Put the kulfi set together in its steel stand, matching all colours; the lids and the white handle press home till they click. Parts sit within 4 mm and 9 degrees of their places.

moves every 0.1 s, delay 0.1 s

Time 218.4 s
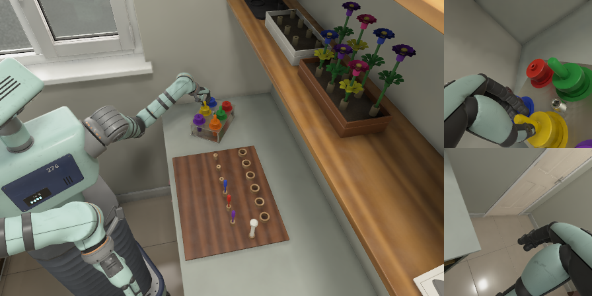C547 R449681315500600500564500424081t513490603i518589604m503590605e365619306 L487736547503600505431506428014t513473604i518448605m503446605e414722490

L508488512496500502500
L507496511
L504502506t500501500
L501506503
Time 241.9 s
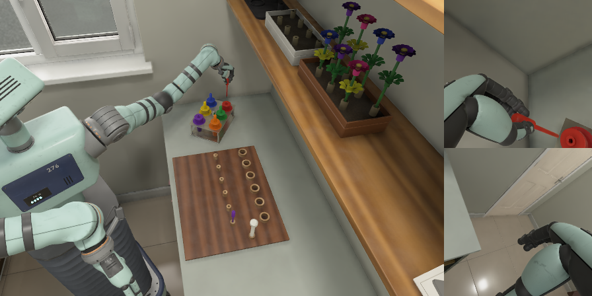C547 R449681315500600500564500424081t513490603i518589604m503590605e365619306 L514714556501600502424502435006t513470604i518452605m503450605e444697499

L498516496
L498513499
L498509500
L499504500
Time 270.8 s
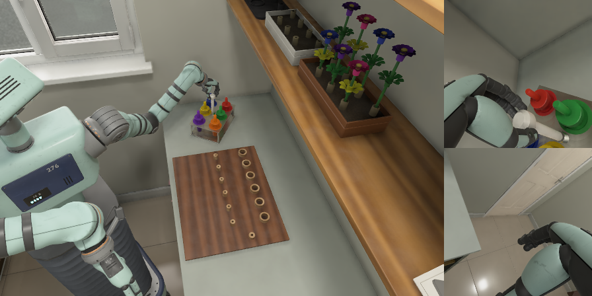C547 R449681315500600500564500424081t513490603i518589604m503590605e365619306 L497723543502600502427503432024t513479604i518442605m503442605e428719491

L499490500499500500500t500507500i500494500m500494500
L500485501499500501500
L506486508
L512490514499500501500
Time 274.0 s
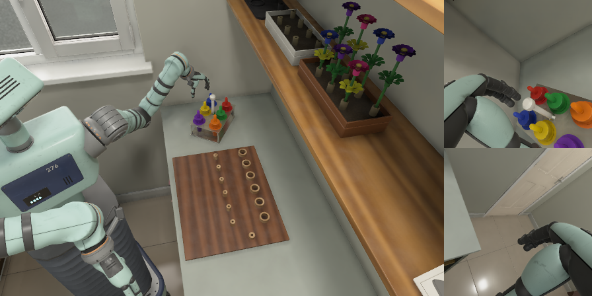C547 R449681315500600500564500424081t513490603i518589604m503590605e365619307 L483703525500600501427501432070t513502604i518420605m504420605e419713497

Le496493505
hold
hold
hold
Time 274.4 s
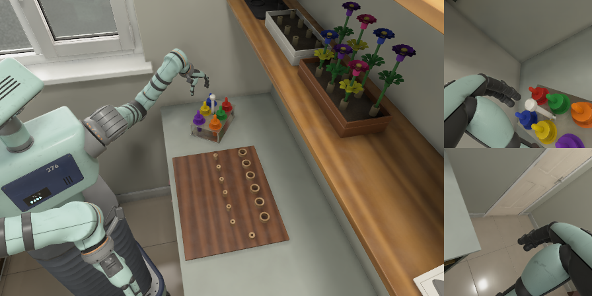C547 R449681315500600500564500424081t513490603i518589604m503590605e365619306 L483700525500600500427500432070t513502604i518420605m504420605e416709500

hold
hold
hold
hold
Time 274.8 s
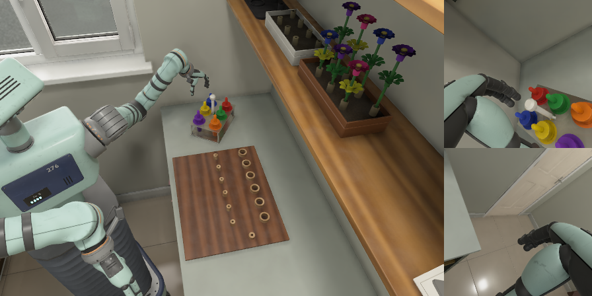C547 R449681315500600500564500424081t513490603i518589604m503590605e365619306 L483700525500600500427500432070t513502604i518420605m504420605e416709500

hold
hold
hold
hold
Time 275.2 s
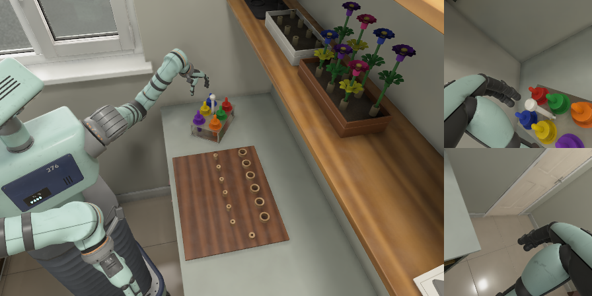C547 R449681315500600500564500424081t513490603i518589604m503590605e365619306 L483700525500600500427500432070t513502604i518420605m504420605e416709500

done
